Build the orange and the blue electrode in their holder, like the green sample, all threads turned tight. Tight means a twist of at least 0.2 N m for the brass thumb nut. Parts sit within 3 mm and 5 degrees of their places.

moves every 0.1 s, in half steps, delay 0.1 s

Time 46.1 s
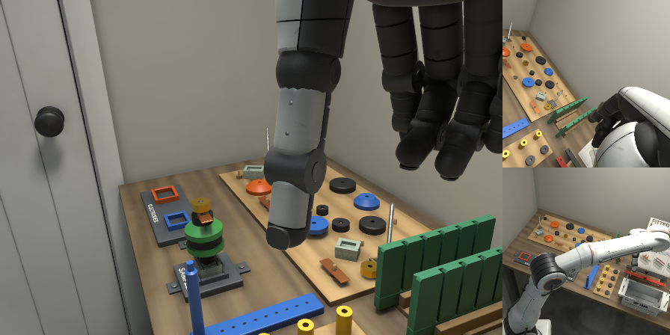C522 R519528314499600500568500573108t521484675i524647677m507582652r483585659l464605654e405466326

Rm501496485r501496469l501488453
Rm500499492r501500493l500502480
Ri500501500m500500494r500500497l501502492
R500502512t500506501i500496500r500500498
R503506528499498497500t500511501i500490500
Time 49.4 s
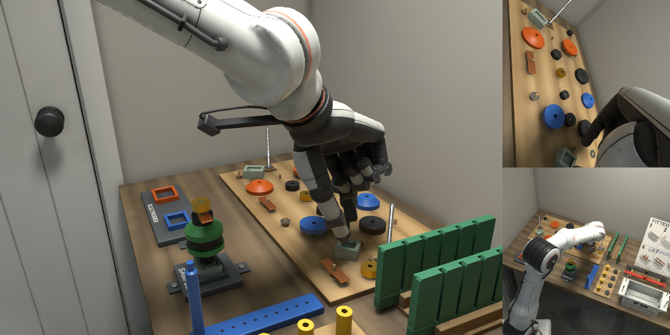C522 R531579385526596488541500591018t521538677i522594678m509562605r486557593l470555585e414469345

hold
R498500499
R501512498
R502524497501498498500
R502530497
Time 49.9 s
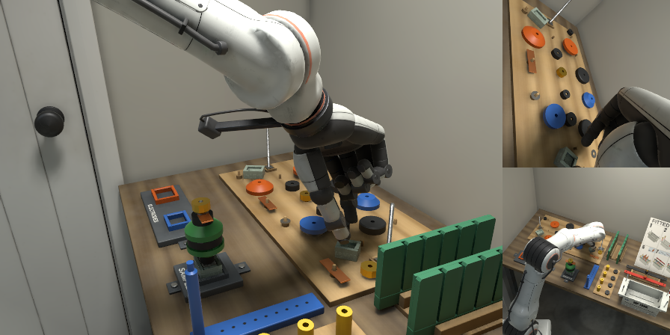C522 R531581385527596488541500591018t521538677i522594678m509562605r486557593l470555585e414469345

R501530496
R499522497
R498516499
R497508501
Rm499500500
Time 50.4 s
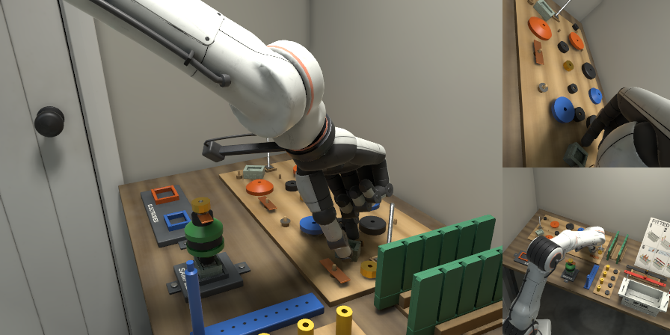C522 R532587384527596488541500591018t521538677i522594678m509562605r486557593l470555585e418471346

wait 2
Rt500503500i500498500
Rt500505500i500496500
R500498500t500505500i501496500
Rt500505500i501496500m499500500
Rt500504500i501496500
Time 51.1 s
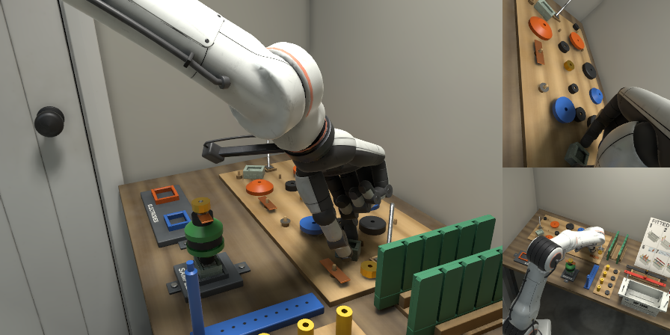C522 R532587384527595488541500591012t521543677i522591678m508562605r486557593l470555585e418471346

Rt500500499i499500500
Rt501504499i500497499m500500499r500500499l501500499
Rt501507498i500493498m501500496r500500496l501500496
Rt501510498i501491498m501500495
Ri500492498m501500495r500500496l501501496
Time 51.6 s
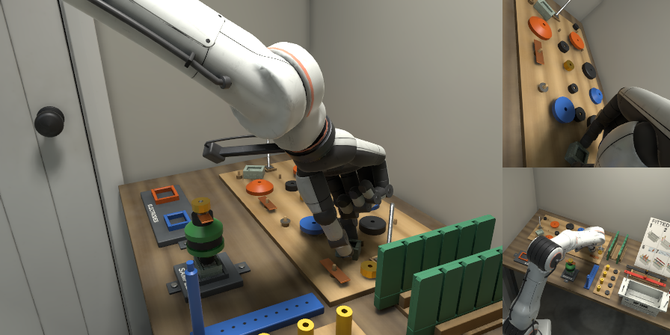C522 R532587384527596488541500591010t521545676i523590678m508562604r486557592l470555583e418471346

Ri500491498m501500496r500500496l501501496
Rm500500496r500501496
Rm500500496r500501496l500501497
Rm500500496r500501496l500501497
Rm500500496r500501496l500501497
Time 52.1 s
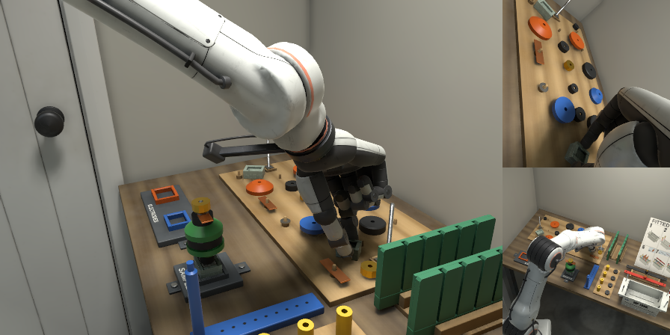C522 R532587384527596488541500591009t521545676i522589678m509562596r486558585l470557577e418471346

Rm500500496r499501496l500501497
Rm500501496r499501497
Rr499502498l500501498
R498490499
R498482499
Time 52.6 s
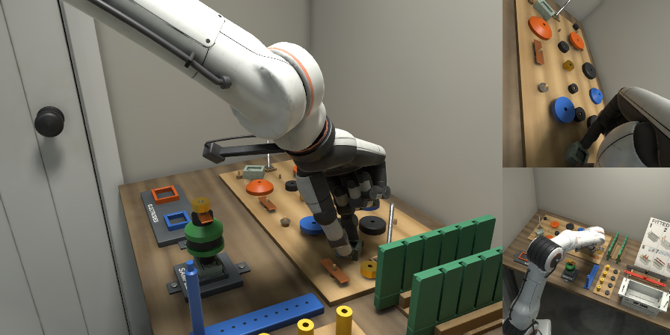C522 R532587384527596488541500591010t521545676i522589678m509563590r486559580l469559573e418471346

R497472501
R494466501t500509497m500501499r500501499
R480460506500504500500
R461462513500508500500
R435474522500518500500
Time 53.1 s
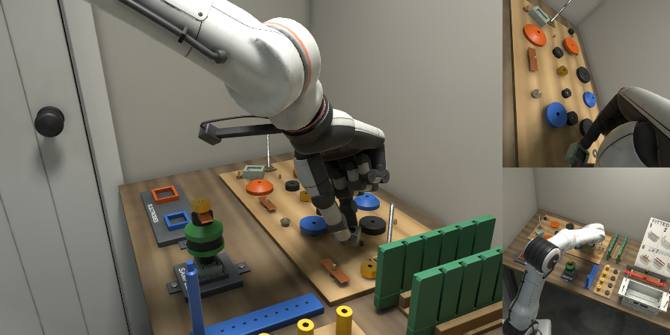C522 R531580385527596488542499591010t521545676i522589678m509564589r486561579l469559572e413469345

R419486528500526500500
R420494527500524500500
R434496524500520500500
R442498519499518502500
R447498518499518502500
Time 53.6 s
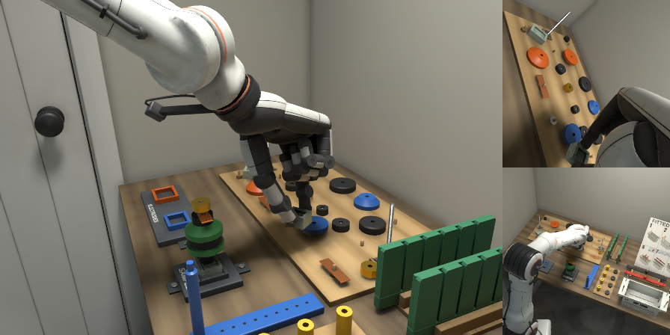C522 R512576391525595483559499581010t521545676i522589678m509564589r486561579l469559572e395463345

R453498517501516503500
R456498516501514503500
R457498515500514500500
R454498515500514500500
R453496517502514501500
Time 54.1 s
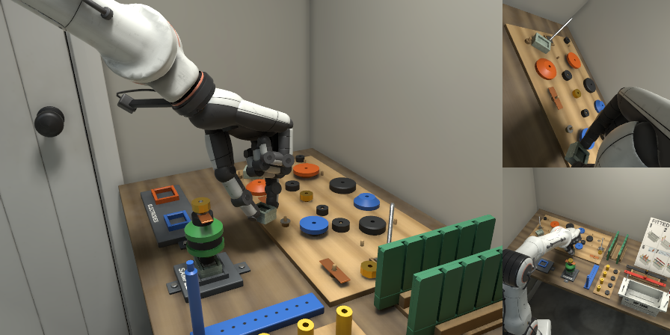C522 R499576395522595480570499571010t521545676i522589678m509564589r486561579l469559572e385461344

R454496515501516503500t500509498i502490497
R454498515499516502500
R447498518499518502500
R435498522500522500500
R426498526500524500500
